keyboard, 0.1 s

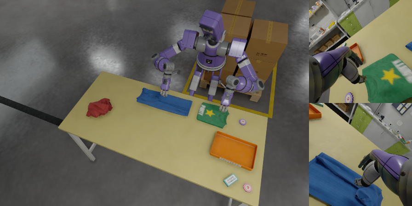R 36 1260 1038, 3 100 8, -36 9 -93, 39, tips 15 20 124, 21 74 125, 4 74 125, -12 74 122. L 447 1260 880, 3 100 8, 35 -9 93, 39, tips 14 -20 124, 21 -74 126, 4 -74 126, -12 -74 122. Base. Camera 1432, -4 80 60, 100 5 0

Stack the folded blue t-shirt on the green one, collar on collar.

B 1 11 0.0
